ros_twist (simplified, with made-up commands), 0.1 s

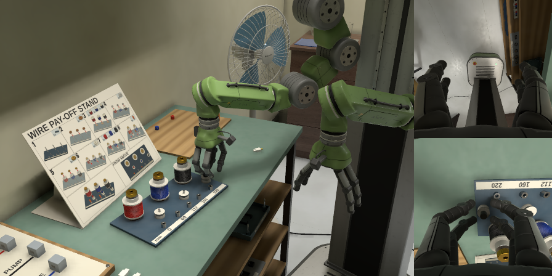R 400 -346 58, 0 0 -100, 99 11 0, 26, tips 18 -21 146, 18 21 147, -18 21 146, -18 -20 146. L 387 35 125, 0 0 -100, 0 -100 0, 126, tips 18 74 147, 18 -74 147, -18 -74 147, -18 74 147. Base. Camera 1255 439 748, -65 -61 -45, -67 74 -3

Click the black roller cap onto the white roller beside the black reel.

right_twist: {linear: {x: -0.001, y: 0.002, z: -0.018}, angular: {x: 0.00, y: 0.00, z: 0.00}}
right_gripper: {position: 0.025}
right_thumb: {thumb_x: 0.000, thumb_y: 0.011, thumb_z: 0.000}
right_index: {index_x: 0.000, index_y: -0.013, index_z: 0.000}
right_middle: {middle_x: 0.000, middle_y: 0.000, middle_z: 0.000}
right_ring: {ring_x: 0.000, ring_y: 0.000, ring_z: 0.000}
left_twist: {linear: {x: 0.000, y: 0.000, z: 0.000}, angular: {x: 0.00, y: 0.00, z: 0.00}}
left_gripper: {position: 0.126}
left_thumb: {thumb_x: 0.000, thumb_y: 0.000, thumb_z: 0.000}
left_index: {index_x: 0.000, index_y: 0.000, index_z: 0.000}
left_middle: {middle_x: 0.000, middle_y: 0.000, middle_z: 0.000}
left_ring: {ring_x: 0.000, ring_y: 0.000, ring_z: 0.000}
cmd_vel: {linear: {x: 0.000, y: 0.000}, angular: {z: 0.00}}
